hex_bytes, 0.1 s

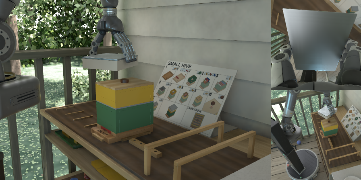R -109 134 1213, -1 100 1, 92 1 -40, 152, tips 0 -87 176, 30 99 174, 0 99 174, -30 98 174. Base. Camera 445, 0 23 97, 100 0 0

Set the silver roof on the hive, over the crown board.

75089A7B98067FD8F7082800800800800800800800800800800800800800800800
